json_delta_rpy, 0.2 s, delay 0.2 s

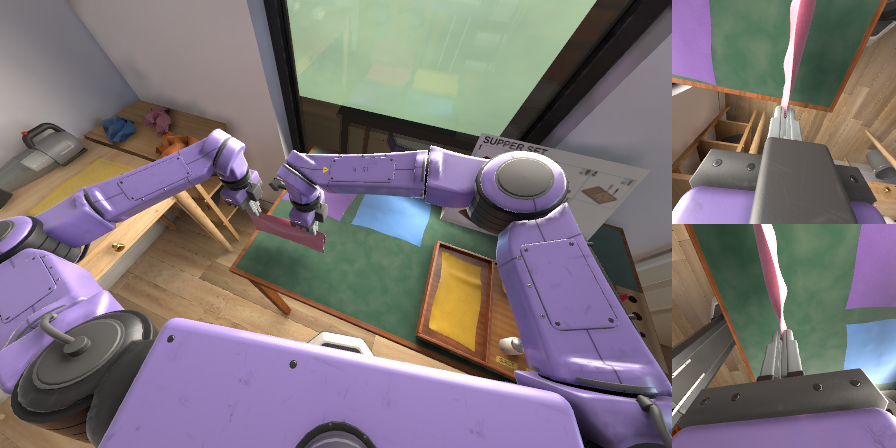R 415 131 162, 0 0 -100, 98 -19 0, 2. L 448 309 161, 0 -1 -100, -98 19 0, 2. Base. Head 10 58. Camera 118 12 689, 52 9 -85, 17 -99 0

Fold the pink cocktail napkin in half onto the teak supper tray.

{"right": {"grip": 0.03}, "left": {"grip": 0.03}, "base": {"forward": 0.0, "left": 0.0, "turn_left": -1.5}}
